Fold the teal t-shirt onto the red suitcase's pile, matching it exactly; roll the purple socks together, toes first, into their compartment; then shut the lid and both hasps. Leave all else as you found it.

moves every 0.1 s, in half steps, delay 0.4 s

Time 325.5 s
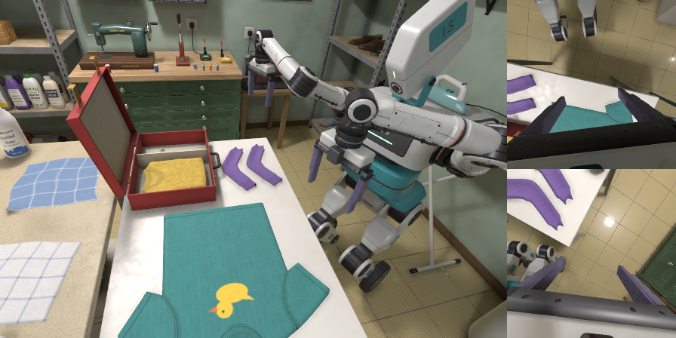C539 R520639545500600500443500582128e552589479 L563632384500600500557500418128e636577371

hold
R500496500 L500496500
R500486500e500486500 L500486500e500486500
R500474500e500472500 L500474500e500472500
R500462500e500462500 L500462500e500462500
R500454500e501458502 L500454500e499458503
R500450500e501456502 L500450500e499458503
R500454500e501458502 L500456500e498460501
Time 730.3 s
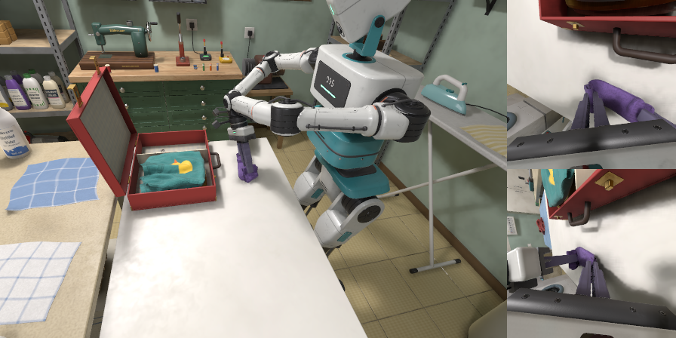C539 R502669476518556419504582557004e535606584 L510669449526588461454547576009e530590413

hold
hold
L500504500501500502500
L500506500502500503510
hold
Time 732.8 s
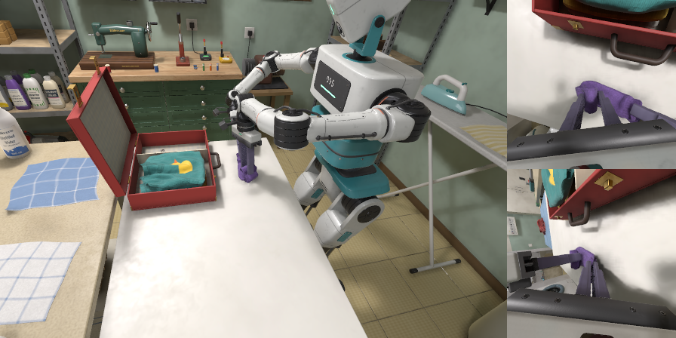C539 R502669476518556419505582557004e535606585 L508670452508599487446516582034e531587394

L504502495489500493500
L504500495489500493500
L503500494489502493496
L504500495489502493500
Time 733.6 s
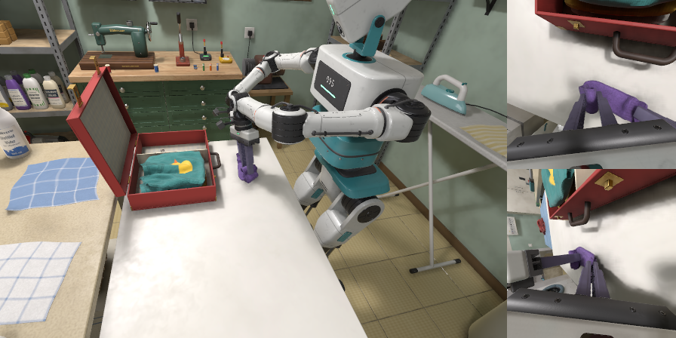C539 R502669475518556419505582557004e535606585 L509670451516596476448529580026e530588401

L502498496494500497496
L502500496496500498500
L502500499499500498496
hold
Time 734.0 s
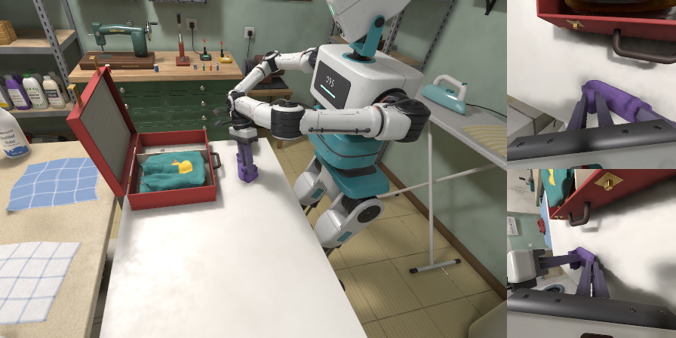C539 R502669476518556419505582557004e535606585 L510670450520593468451538578019e530588407

L500500500500502500497
hold
hold
hold
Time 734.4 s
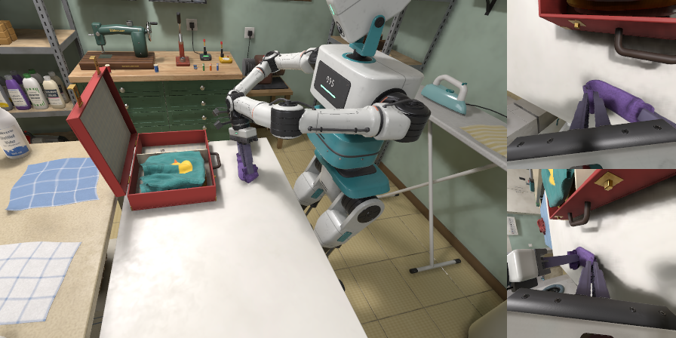C539 R502669475518556419505582557004e535606585 L510670449522591466451540577012e530589408

L500500500500498500497
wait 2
L500498500
L502492496497500499500
L505486493496500498500
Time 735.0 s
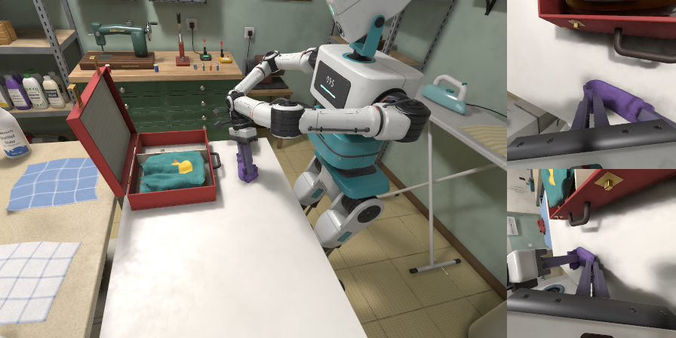C539 R502669475518556419505582557004e535606585 L510670449522591466451540577009e530589408

L506486490496500498500
L506490490496498498500
L507494489496498498500
L509498488496498498500
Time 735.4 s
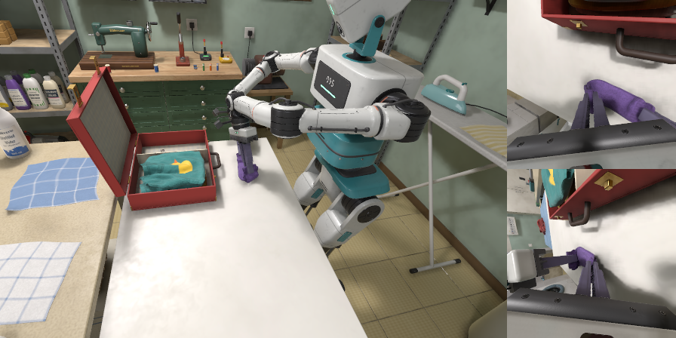C539 R502669475518556419505582557004e535606585 L511668449522591465451542577009e530588408

L513500486
L513500486499498498500
L513500486498498497500
L513502486496498498500
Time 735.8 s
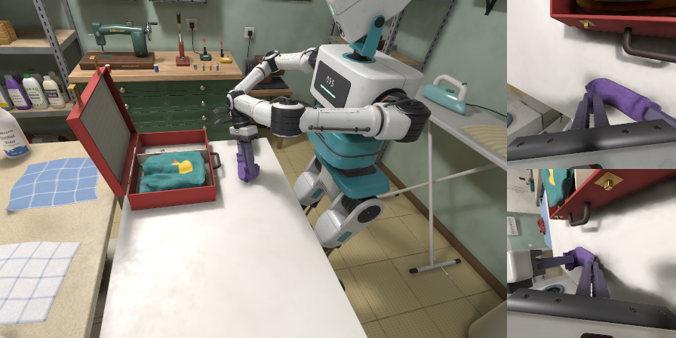C539 R502669476518555419505582557004e535606585 L512667446524590463451544575009e530587408

L513502486497498499500
L511502487497498499500
L508502491498498497500
L506502494498498497500
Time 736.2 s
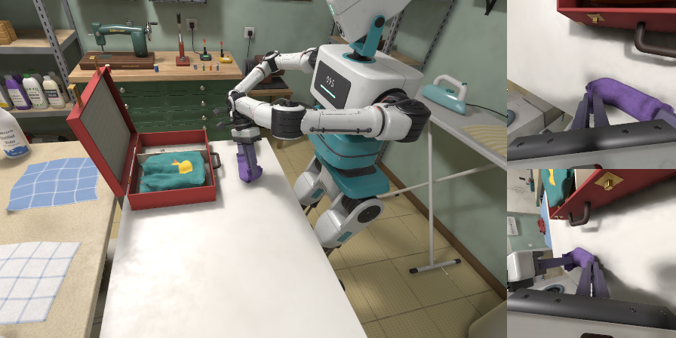C539 R502669475518556419505582557004e535606585 L515667443526589462451546574009e530587405

L502504496497498499500
L502508499497500499500
L500510500496500498500
L500508500
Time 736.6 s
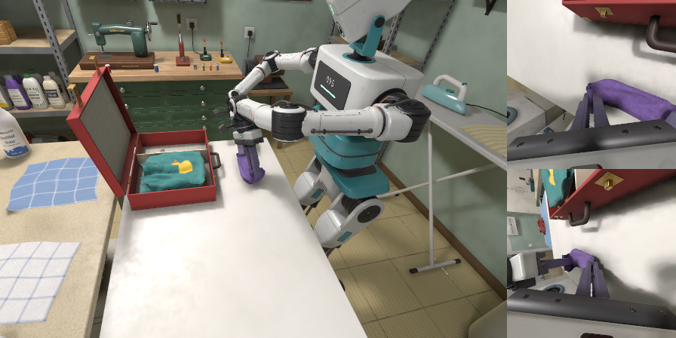C539 R502669475518555419505582557004e535606585 L517667441528588461450548572009e530588402

L498506501
R500500500 L498506504
L497504506
L495502507
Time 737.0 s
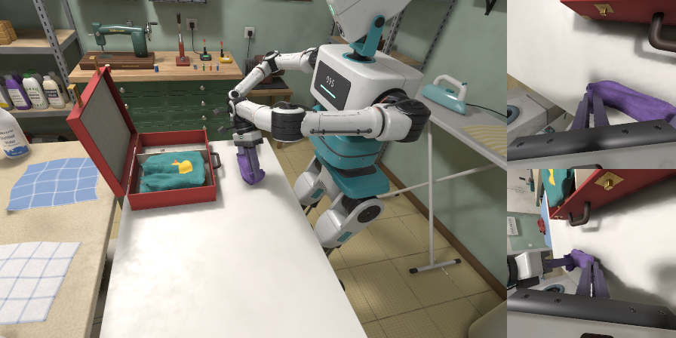C539 R502669475518555419505582557004e535606585 L517669441529587459450550571009e530589404

L496502505
hold
hold
hold
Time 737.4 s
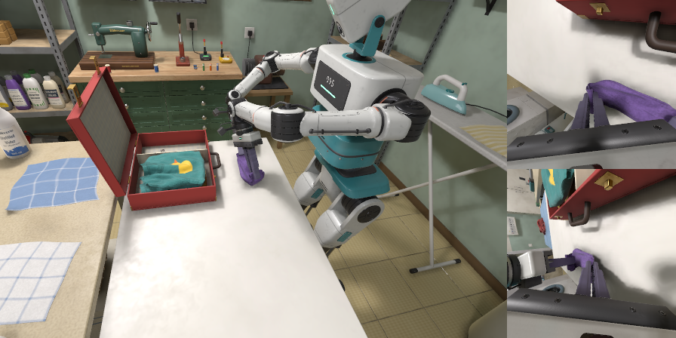C539 R502669475518556419505582557004e535606585 L517670442529587459451550571009e530590405

R501502497
R501506495 L498500501
R502506492
R500506493 L500502500500500500504
R501504495
L500500500500500500505
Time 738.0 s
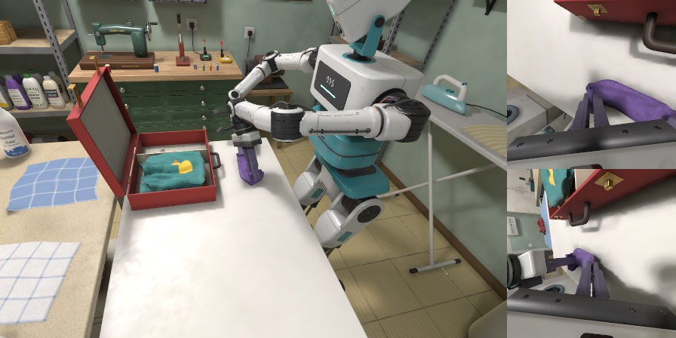C539 R502669475518555419505582557004e535606584 L516670442529587459451550571009e530590406

L499500503501500502500
L498502504504500502505
L496502505505500504500
R499500498 L496502505507498505505
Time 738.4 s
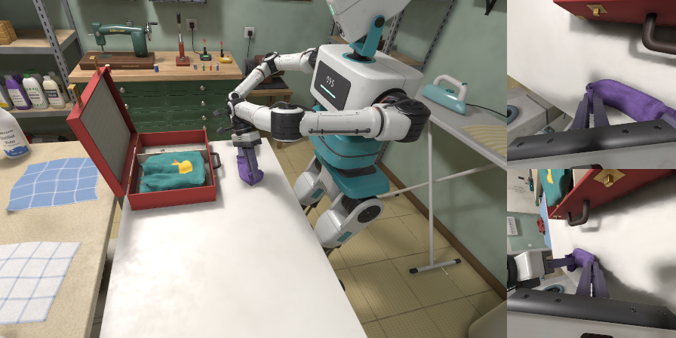C539 R503670474518555419505582557004e535607584 L516670442529587459451550571011e530590406

L498502504508498507500
L498502504511498507505
L496502505512498509500
L496500505513496511504
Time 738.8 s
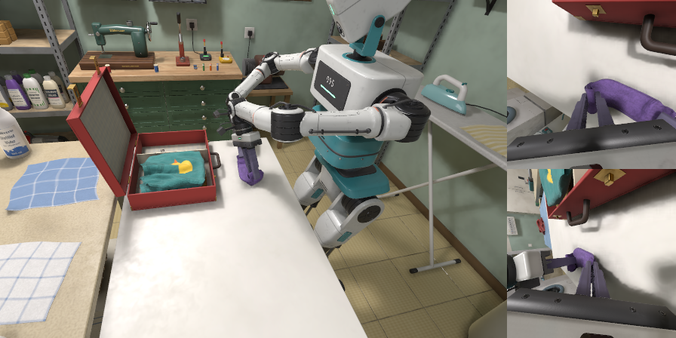C539 R503670474518555419505582557004e535607584 L516671443527588461450547572019e530590405

L496500505515496510500
L498500504515498510503
L497498502512498509500
L498498504511498507500
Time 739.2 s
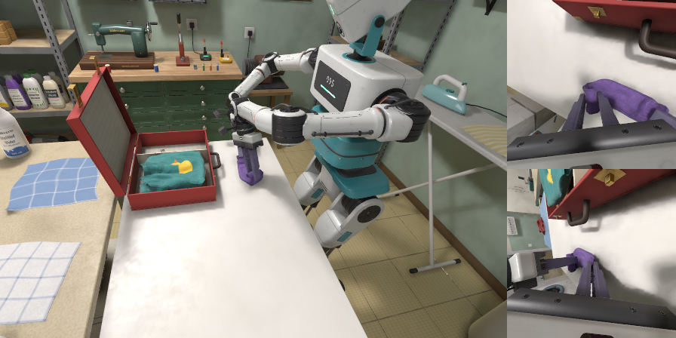C539 R503670474518555419505582557004e535607583 L515671444523592469446539575029e530589400

L499498503508500507500
L500500500505500504500
hold
hold
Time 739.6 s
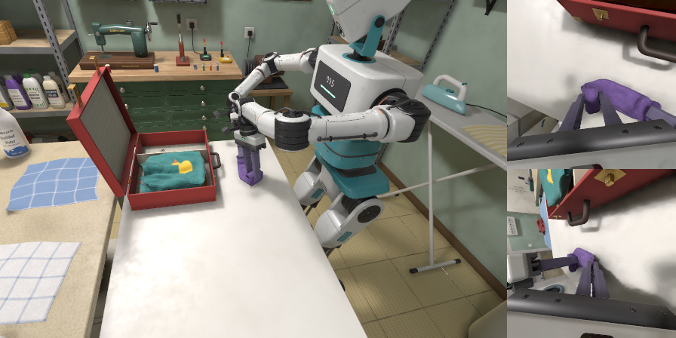C539 R503670474518555419505582557004e535607583 L514671445516596479442526577036e531587392

hold
L499498503504500502500
L496498505505500504500
L494498506507500505500
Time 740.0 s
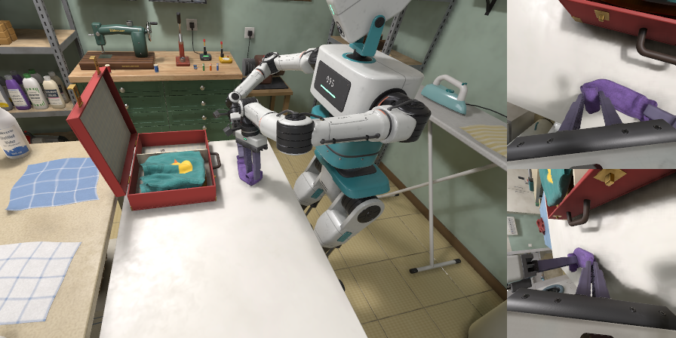C539 R503670474518556419505582557004e535607583 L514671445512598483441521578036e532587388

L495498507507500505503
L495498507507500505500
L493498508508500507500
L495498507507500505500
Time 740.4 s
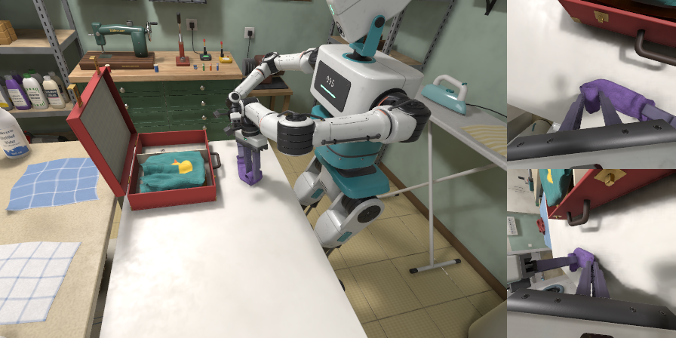C539 R503670474518556419505582557004e535607583 L513670446510598486440518578036e532587387

L495498507507500505500
L493496508507500505500
L492496507506500506500
L493498508506502506500
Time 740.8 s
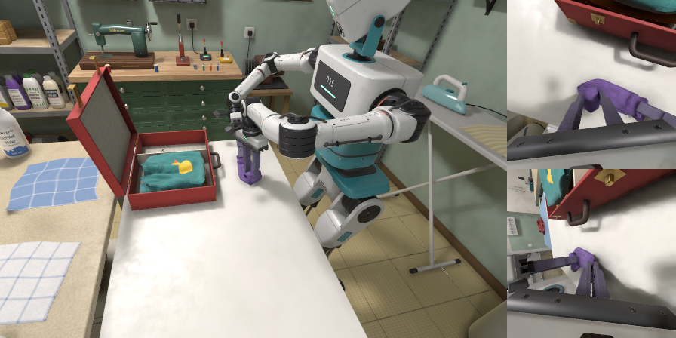C539 R503670474518555419505582557004e535607583 L512670447506599492440510579039e533587384

L495498507507502505500
L495498507508500507500
L493500508508500507500
L494500510506502503500
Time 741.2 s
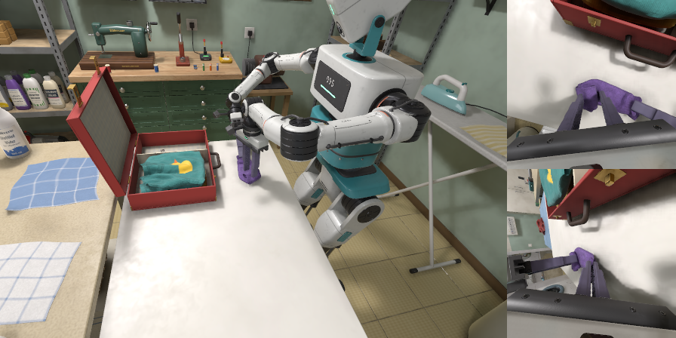C539 R503670474518556419505582557004e535607583 L511669449502600497439504579039e534587382

L493500508504504502500
L493500508504504502500
L494500510505502504500
L493500511505502504500
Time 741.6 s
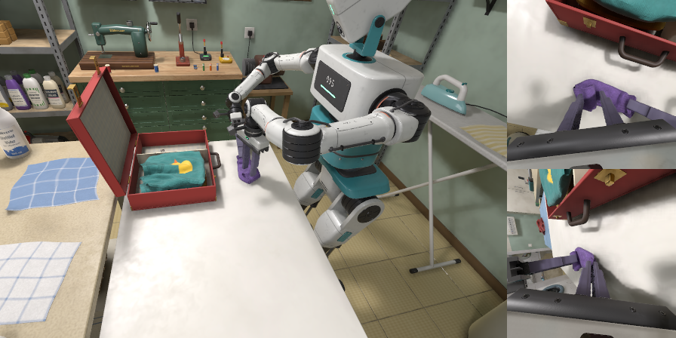C539 R503670474518556419505582557004e535607583 L510669451497600503440496580039e535587380

L493500511505502504500
L493500511505504501500
L493502511505504501500
L493502511505502504500
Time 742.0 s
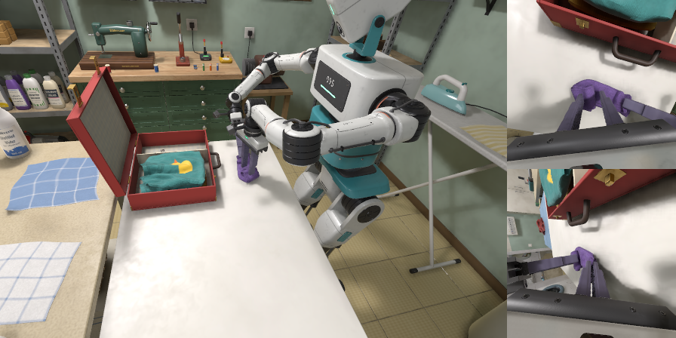C539 R503670474518556419505582557004e535607583 L508669453495600506442493581039e535588379

L493502511505502504500
hold
hold
hold
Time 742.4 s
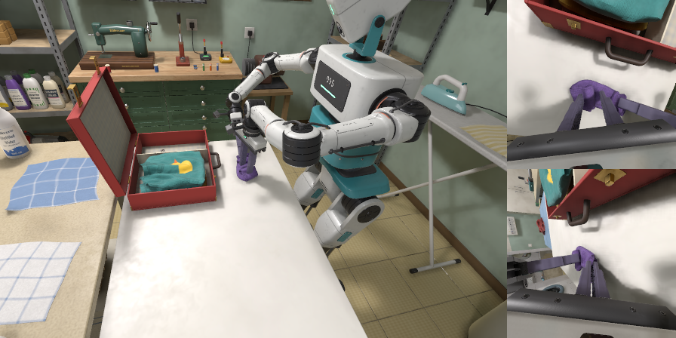C539 R503670474518556419505582557004e535607583 L506669456493599510444488582039e535589379

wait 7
L500500500497500499497
L500502500490498494497
L500504500481496488496
L500504500477498483500
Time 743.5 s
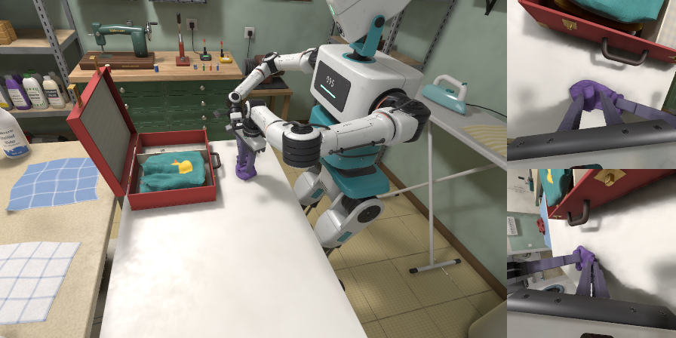C539 R503670474518556419505582557004e535607583 L506669457492599511445486582039e535589379

L502504499474500483500
L503504498475500484500
L502504496478500485496
L502504496480502486500
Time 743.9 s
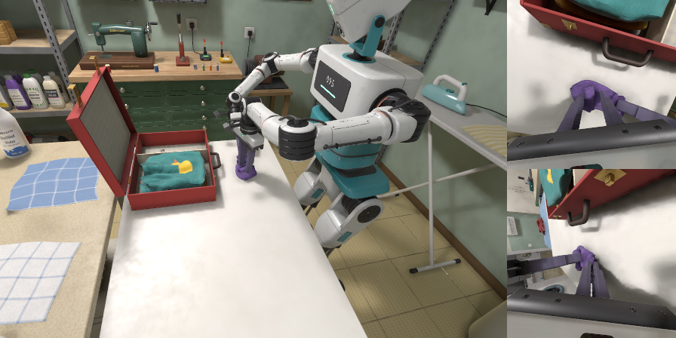C539 R503670474518556419505582557004e535607583 L506670457499600502443498582039e533588385

L502502496484502488496
L504500495486500492500
L504500495487500494496
L502500496490502494500
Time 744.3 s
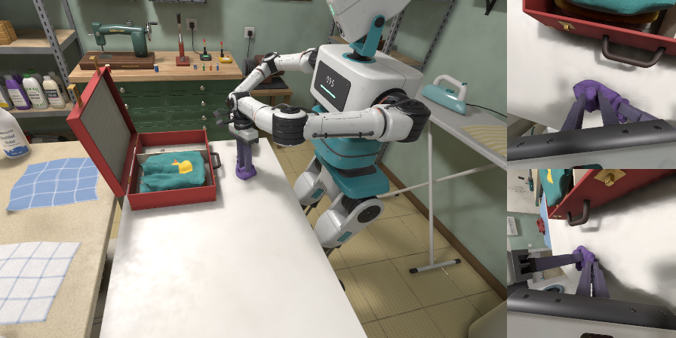C539 R503670474518556419505582557004e535607583 L506671456511598484444520581031e530588399

L502498496493502495496
L503498494
L501500495496500498496
L502500496
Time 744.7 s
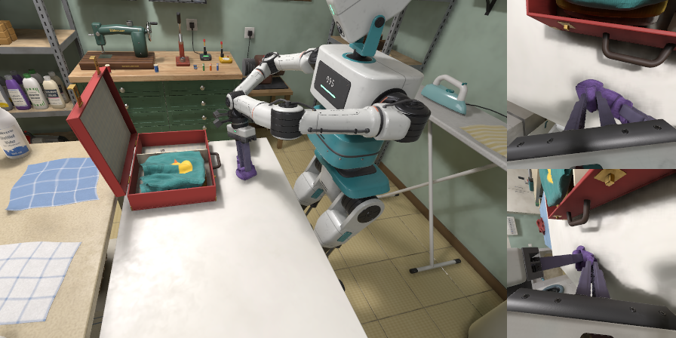C539 R503670474518556419505582557004e535607583 L507671455518595474447532579023e530589408

L503498498499500498496
L501498497500500500500
L499500498500500500497
hold
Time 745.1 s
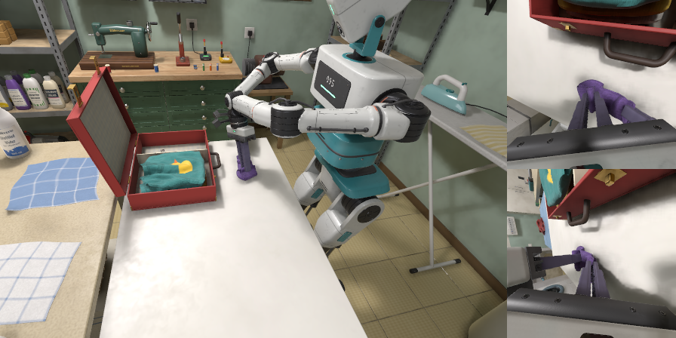C539 R503670474518556419505582557004e535607583 L507670454520593470448536578016e530590411

L500500500500500500497
hold
L500500500
hold
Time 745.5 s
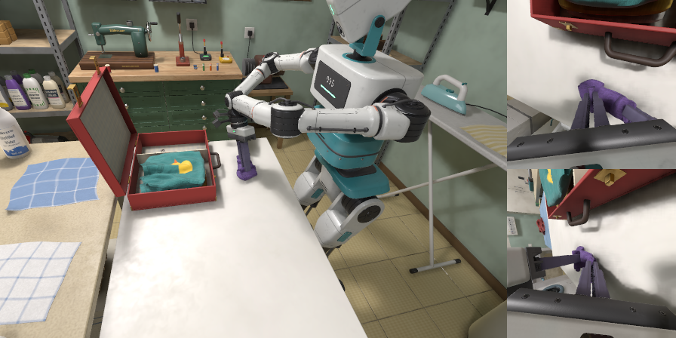C539 R503670474518556419505582557004e535607583 L508670454520593470448536578009e530589410

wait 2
L504492495497500499500
L507484492495500496500
L507484489495500496500
L509490488494498497500
L511494487494498497500
L511498487
